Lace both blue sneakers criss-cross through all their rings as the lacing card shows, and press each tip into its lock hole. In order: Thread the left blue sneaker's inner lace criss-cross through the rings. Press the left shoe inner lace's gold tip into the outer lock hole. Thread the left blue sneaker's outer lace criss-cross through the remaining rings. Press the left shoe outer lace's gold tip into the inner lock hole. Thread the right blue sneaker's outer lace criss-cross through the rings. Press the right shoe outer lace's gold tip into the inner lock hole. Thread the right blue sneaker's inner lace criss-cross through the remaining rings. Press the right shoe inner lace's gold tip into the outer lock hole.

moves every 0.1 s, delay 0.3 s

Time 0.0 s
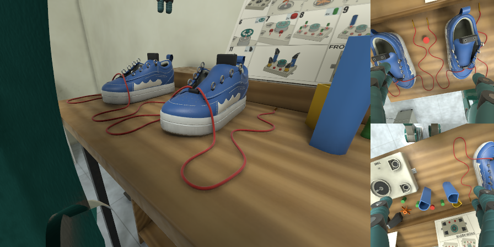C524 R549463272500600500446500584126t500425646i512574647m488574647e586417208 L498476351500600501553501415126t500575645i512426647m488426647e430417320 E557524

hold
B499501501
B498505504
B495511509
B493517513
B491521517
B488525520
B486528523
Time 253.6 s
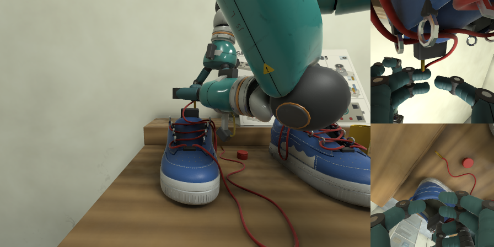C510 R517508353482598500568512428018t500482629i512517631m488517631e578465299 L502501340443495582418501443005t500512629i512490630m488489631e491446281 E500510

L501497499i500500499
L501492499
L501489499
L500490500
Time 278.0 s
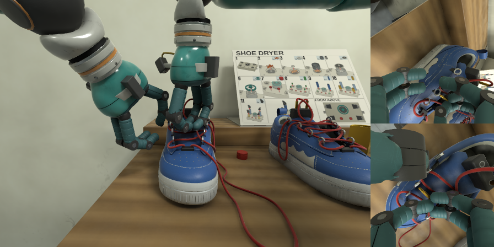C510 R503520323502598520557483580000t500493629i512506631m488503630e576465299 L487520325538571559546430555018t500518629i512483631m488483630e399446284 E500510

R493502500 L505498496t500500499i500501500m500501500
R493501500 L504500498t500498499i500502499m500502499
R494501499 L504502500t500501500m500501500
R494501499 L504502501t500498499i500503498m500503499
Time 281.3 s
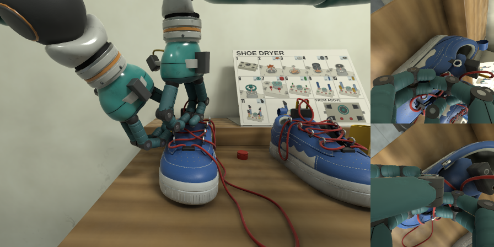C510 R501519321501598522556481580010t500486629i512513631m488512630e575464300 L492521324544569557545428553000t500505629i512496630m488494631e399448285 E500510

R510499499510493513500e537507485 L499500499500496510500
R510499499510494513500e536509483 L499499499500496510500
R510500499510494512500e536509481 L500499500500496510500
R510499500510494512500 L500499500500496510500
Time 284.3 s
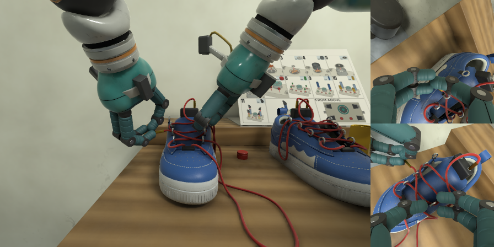C510 R509517321457577548548475584012t500485629i512514631m488514630e609472285 L484520323514578561558444559000t500505629i512496630m488495631e411438287 E500510

R485496499497505504500 L500490499491505504500
R485496499497505503500 L500490499491505504500e502488494
R485496499497505503500 L500490499491505504500
R486496499497505503500 L500491499492505504500
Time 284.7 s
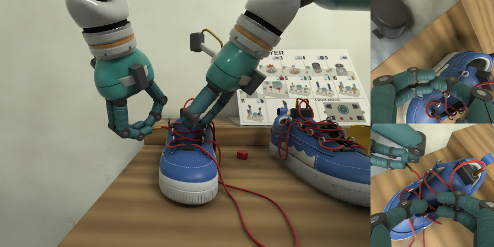C510 R505516320457577547553480582012t500485629i512514631m488514630e605472288 L482518323513584552564453561000t500505629i512496630m488495631e410435285 E500510

R491498499498503502500 L500495500495503502500
hold
hold
hold
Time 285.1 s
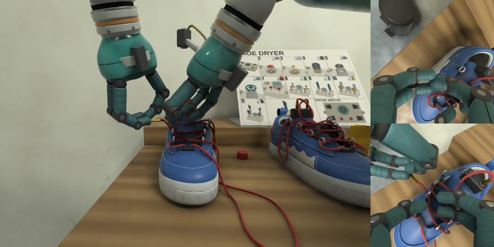C510 R498514320457577546560486579012t500485629i512514631m488514630e599473292 L482514322511591540571465561000t500505629i512496630m488495631e410431283 E500510

R491500499496498503500t500502500i500499500
R483500498492496506500t500504499i500497499m500498499
R482501499492496506500t500501500i500499500m500499500
R486503500494497505500t500502499i500498499m500498499
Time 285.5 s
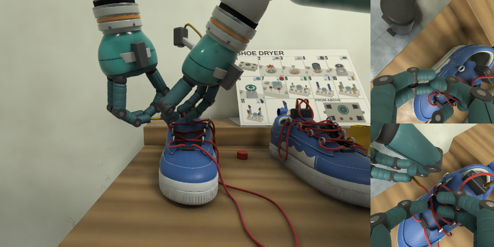C510 R497514320456577546561487578012t500485629i512514631m488514630e598473292 L482514322511592538572466561000t500505629i512496630m488495631e410431283 E500510

R490504501t500499500i500499500m500500501
R493505502t500502499i500498499m500499499
R496504501t500503499i500498499m500498499
Rt500499501i500501501m500501501
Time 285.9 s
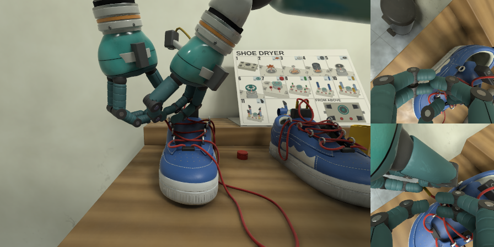C510 R490515319448578535557500582008t500487629i512512630m488513630e595476293 L482514322511592538572466561000t500505629i512496630m488495631e410431283 E500510

Rt500499501i500501501m500500501
hold
hold
Rt500504500i500496500m500496500
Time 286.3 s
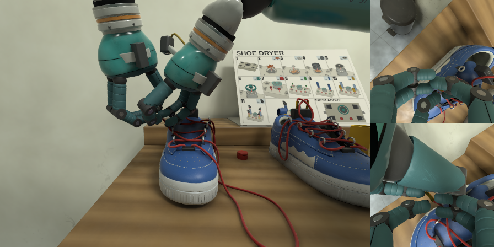C510 R488516320448578535557501582006t500488629i512511630m488512630e594477294 L482514322511592538572466561000t500505629i512496630m488495631e410431283 E500510

Ri500495500m500495500
Rt500504500i500495500
Rt500504500i500495500m500495500
Ri500495500m500495500
Rt500498500i500500499m500495500
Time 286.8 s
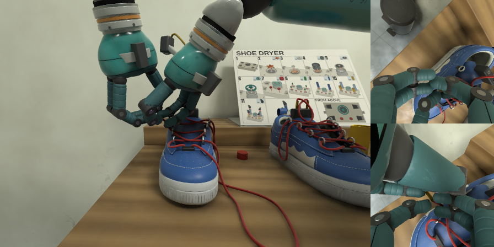C510 R488516320448578535557501582001t500491629i512508631m488509630e594477294 L482514322511592538572466561000t500505629i512496630m488495631e410431283 E500510

Ri500501499m500495500
Rt500501499i500498499m500500499
Rt500504499i500496499m500500499
Rt500505498i500495499m500500499 Lt500498499m500502499
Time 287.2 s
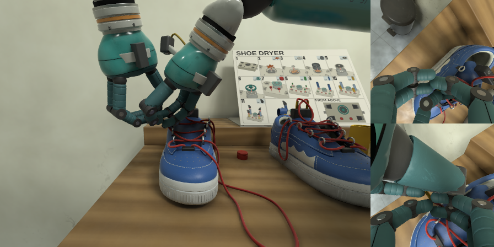C510 R488516320448578535557501582000t500491629i512506631m488503631e594477294 L482514322511592538572466561000t500505629i512496630m488495631e410431283 E500510

Rt500503499i500497499 Lt500499500i500501500m500501500
Lt500501500i500499500m500499500
Lt500502500i500498500m500498500
Rt500503498 Lt500504500i500496500m500496500
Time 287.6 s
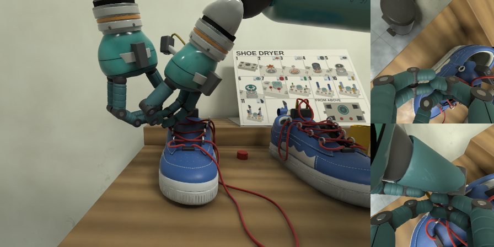C510 R488516320448578535557501582000t500493629i512506631m488503630e594477294 L482514322511592538572466561000t500506629i512496630m488495631e410431283 E500510

Ri500497498 Lt500505500i500495500m500495500
Lt500505500i500494500m500495500
hold
Li500497501
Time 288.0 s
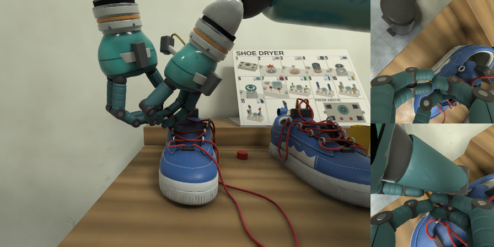C510 R488516320448578535557501582000t500493629i512506631m488503630e594477294 L482514322511592538572466561000t500508630i512494630m488492631e410431283 E500510

Lt500501500
R502500500 Lt500504500i500496501m500497500
R509499501499500500500 L499499500500501500500t500506500i500495500m500495500
R519499501498501500500 L500498501501501500500i500495500
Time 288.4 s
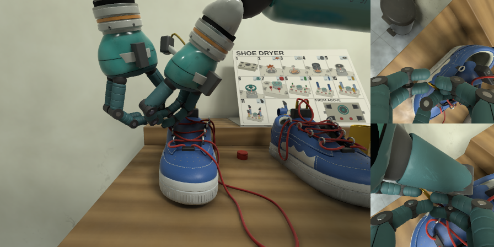C510 R488516320448578535557501582000t500493629i512505631m488503630e594477294 L482514322511592538572466561007t500512629i512489630m488488631e410431283 E500510

R533497501495504499500 L510496504502503500500
R544495502492506498500e534486480 L521495508504504500500
R549495503490506498500e534485477 L526494509505505500500
R549495503490506498500e533486475 L527493509505505500500
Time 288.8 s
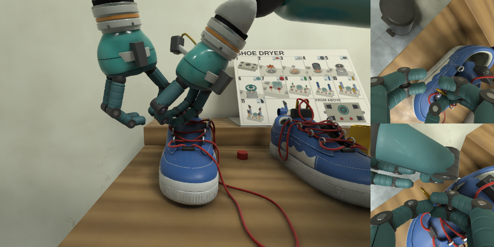C510 R494516320448579534558503581000t500493629i512505631m488503630e598477292 L483513322512591539572465560017t500518629i512484631m488484631e410431282 E500510

R549495502490506498500 L527493509504505500500
R547494502490506498500 L526493509504505500500e522496505
R541496503490506498500 L524494508504504500500
R528498503492505498500i500497498 L520495507504504500500
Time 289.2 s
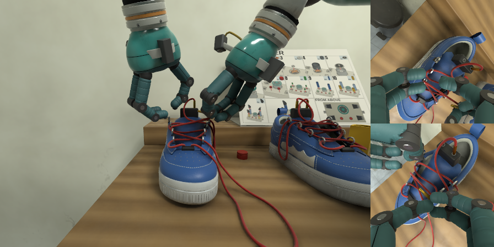C510 R516514321453584527566512574000t500493629i512505631m488503630e612471282 L494510326515589544577462552018t500518629i512483631m488483631e418430286 E500510

R501502504 L511497504
R476507505 L503500502
R471510505t500503498 L501503502
R480512505i500496498 L502507503
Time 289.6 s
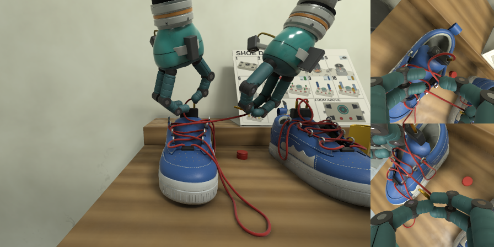C510 R530512322457588520572520567000t500493629i512505631m488503630e620467273 L504508330517586548580459545018t500518629i512483631m488483631e426429288 E500510

R491514504m500498499 L505511504
R497514503 L506513504
R500509502 L503509503
hold
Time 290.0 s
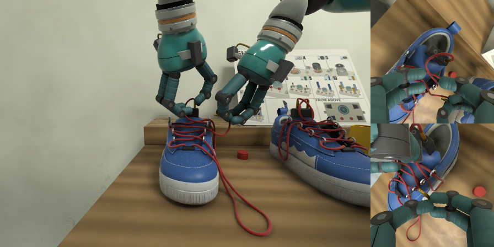C510 R521517324458589519572520567000t500493629i512505630m488503630e614471281 L505509331517586548580459544018t500518629i512483631m488483631e428430289 E500510

R500500500
hold
R500500501499501500500
R499501501497503497500
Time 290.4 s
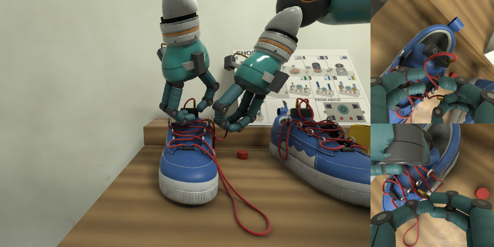C510 R520520324458588519572520567000t500493629i512505630m488503630e613473282 L506512332517586548580459545018t500518629i512483631m488483631e430432290 E500510

R498502502494504493500
R497503502493505491500 L500500500
R498502502493505491500 L500500500501501499500
R499501501496503494500 L501501499502504497500
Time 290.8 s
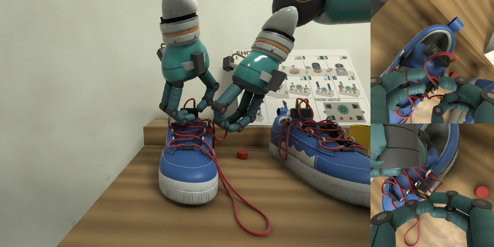C510 R520520325461590518574519564000t500493629i512505630m488503630e612473282 L506512332517586548580459545018t500518629i512483631m488483631e429432290 E500510

L501503498503507494500
R500500500 L502504498503508492500
L502503498503508492500t500495500i500504500m500505500
R497500501 L502503496502505495500t500494500i500505500
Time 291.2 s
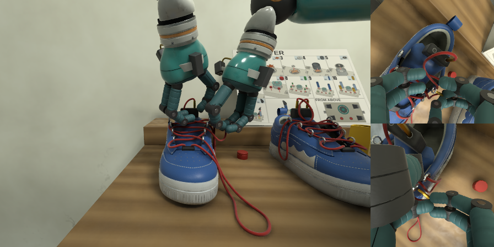C510 R520521325471595512579516559000t500493629i512505630m488503630e605471288 L506513332522584549580456540018t500518629i512483631m488483631e428433290 E500510

R494499501 L502503495i500505500m500505500
R494499500 L503503496t500499499i500501499m500501499e503500501
R494499500 L503504497t500498498i500502498m500503498e505499501
R493498501 L503504498t500501500i500501500m500501500
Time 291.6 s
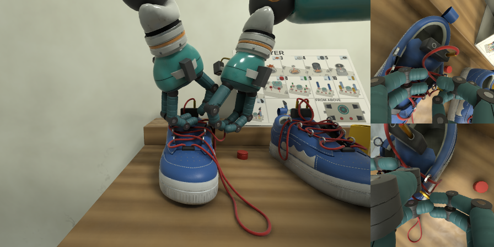C510 R519521326471595512579516559000t500493629i512505630m488503630e605471288 L507514330534580549579447532010t500514629i512486631m488487631e421436290 E500510

R493498501 L503504500t500498499i500503499m500503499
R496499501 L503504501t500496498i500505498m500505498
L504503501t500501501i500499501m500499501
Lt500501502i500499501m500498501
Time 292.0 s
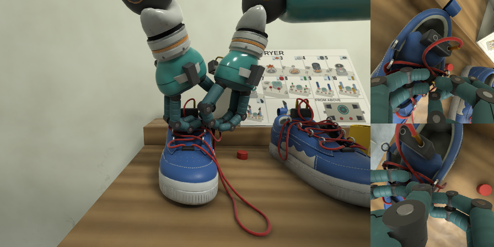C510 R516521326471595512579516559000t500493629i512505630m488503630e602471290 L509516329534580549579448531007t500512628i512488630m488489630e423436291 E500510

hold
hold
hold
hold
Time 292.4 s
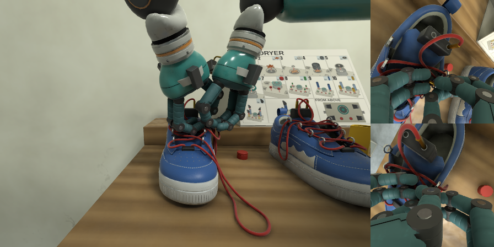C510 R515520326471595513579516559000t500493629i512505630m488503630e601471290 L510517330534580549579448532005t500512629i512490630m488490630e424437292 E500510

L500501501
Lt500496500i500503501m500504500
Lt500495500i500504501
Lt500495500i500504501m500505500
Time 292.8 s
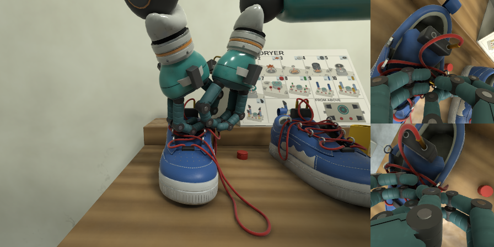C510 R515520326471595513579516559000t500493629i512505630m488503630e601471290 L510517330534580549579448532005t500512630i512490630m488489630e424437292 E500510

Lt500496500i500505500m500505500
Lt500496500i500505500m500505500
Lt500501500i500505500m500499500
Lt500499499i500501499m500501499
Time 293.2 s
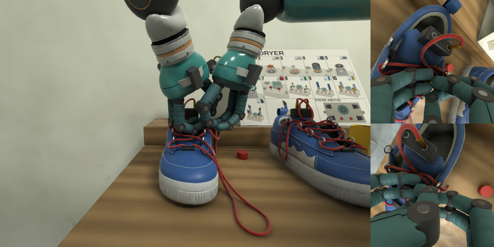C510 R515520326471595513579516559000t500493629i512505630m488503630e601471290 L510517330533580549579448532000t500507630i512494631m488493630e424437292 E500510

Lt500497497i500502498m500504498
Lt500495497i500502498m500505498
hold
hold
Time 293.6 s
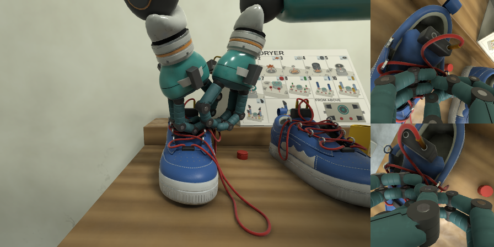C510 R515520326471595513579516559000t500493629i512505630m488503630e601471290 L510517330534580549579448532000t500507630i512497631m488494631e424437292 E500510

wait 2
Rt500502499i500498499m500500499
Rt500500499i500500499m500502500
Rt500497500i500504500m500506501
Rt500495501i500505500m500507501
Ri500506501
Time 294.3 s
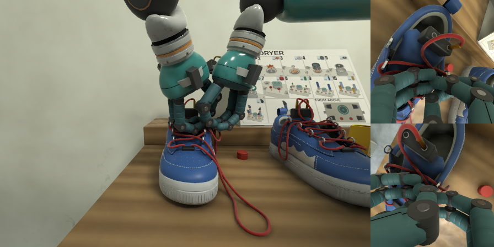C510 R515520326471595513579516559000t500493629i512505630m488503630e601471290 L510517330534580549579448532000t500506629i512497630m488495631e424437292 E500510

hold
R501499499i500501500
R503495497
R505493496502500501500t500496500i500503500m500504500 L500500500
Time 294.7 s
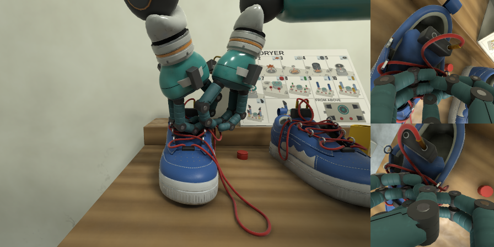C510 R515520326471595513579516559003t500489629i512509630m488509631e601471290 L510517330534580549579448532000t500506629i512497630m488495631e424437292 E500510

R505495497506499503500e514496491 L499500500501499502500
R505499498510498505500e517497488 L499500500501497505500
R505501499512498506500e520503486 L500500500501496506500
R505502499514498507500i500501500e521506484 L500500500501497506500
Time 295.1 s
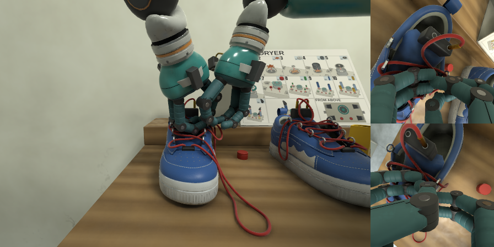C510 R516519325471595514579516559006t500488630i512511631m488511631e603470289 L510517330534580549579447532000t500505629i512497630m488495631e424437292 E500510

R505502499515498507500 L499500500501497506500
R504502499515498507500 L499499500502496506500
R504503499514497507500 L500500499502496507500
R505502500514497507500 L500500500501496507500
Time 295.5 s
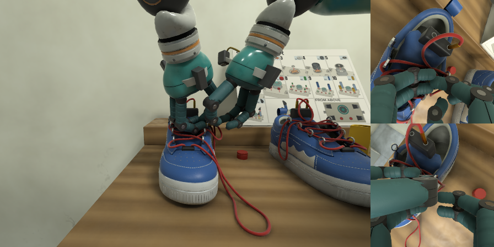C510 R518519325462588529576512564012t500485630i512514631m488514631e611471283 L509517330525582552581453534000t500505629i512497630m488495631e429435292 E500510

R505503500515497507500 L500499500501497506500
R504503499515498507500 L500500499501497506500
R504503499514498507500 L499500500501496506500
R504502499512498506500 L499500500501497505500
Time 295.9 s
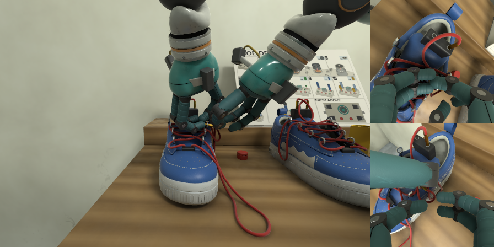C510 R520519325452575545573505568012t500485630i512514631m488514631e619474275 L509517330514582555584460538000t500505629i512497630m488495631e436434292 E500510

R502501500507498503500 L500500500501499503500
hold
hold
R500500500
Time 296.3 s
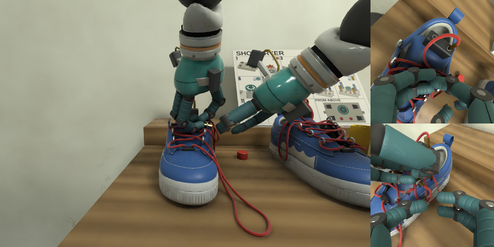C510 R521520325444559558570498571012t500485630i512514631m488514631e625479268 L508517330505582557585467541000t500505629i512497630m488495631e441432292 E500510

L499500500t500497498m500503498
L496499500
L492499500
L491499500
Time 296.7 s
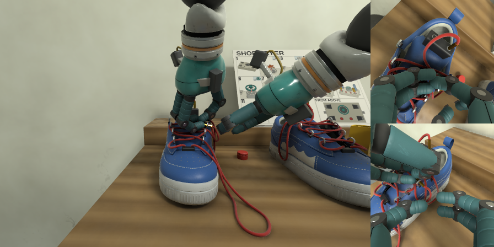C510 R521520325443558558570497572012t500485630i512514631m488514631e626480267 L508517330504582557585467541000t500505629i512497630m488495631e442432292 E500510

L493498500e495495497
L496496499
L499494498
hold
